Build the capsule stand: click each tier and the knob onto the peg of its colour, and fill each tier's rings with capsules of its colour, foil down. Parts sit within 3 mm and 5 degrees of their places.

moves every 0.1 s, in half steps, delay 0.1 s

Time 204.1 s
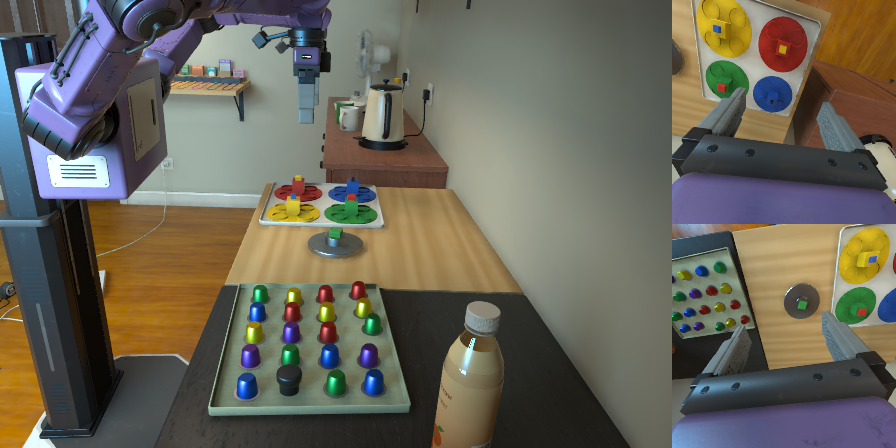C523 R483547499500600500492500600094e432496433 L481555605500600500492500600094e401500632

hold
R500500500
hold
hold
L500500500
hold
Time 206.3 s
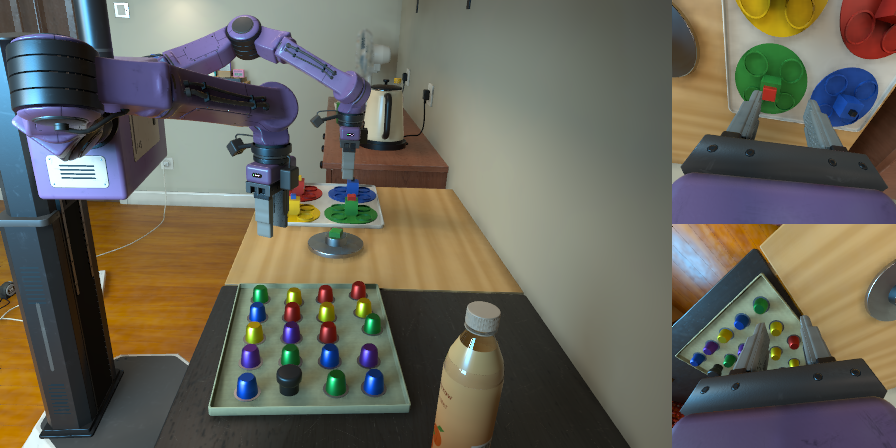C523 R470595461500600500542500591042e417522398 L508598567499600500498500600056e438516603

R479582450500522500500 L512528481
R486554469
L501504497
hold
hold
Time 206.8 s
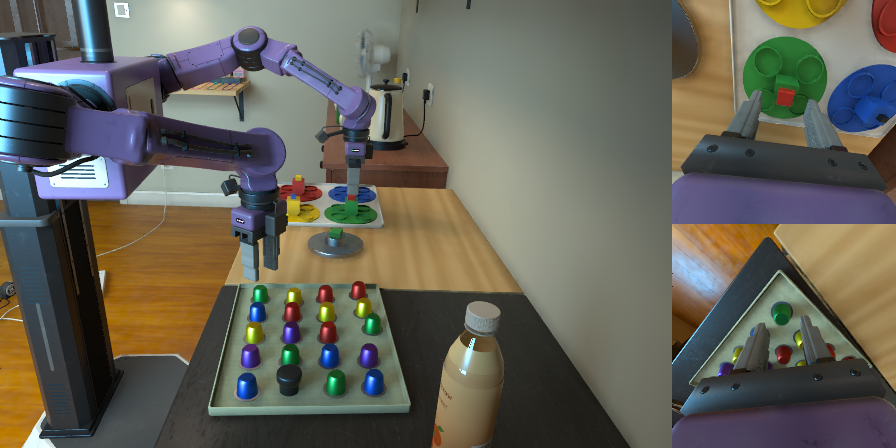C523 R466609451500600500554500584042e411531393 L511605563499600500499500600056e441521599

hold
hold
L498530501
L498558504
L498582504
R500500500500502500500 L498580504
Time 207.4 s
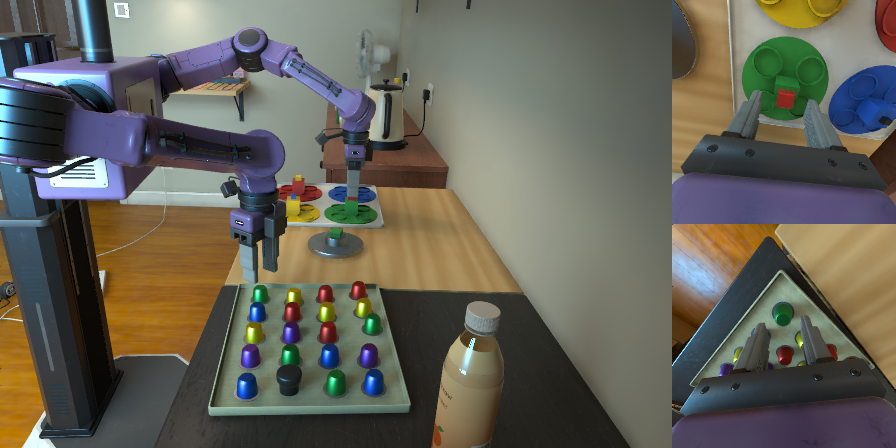C523 R466610451500600500555500584042e411531393 L510608563499600500499500600056e442523599

R500500500 L498560501
R500500500 L498534501
hold
hold
hold
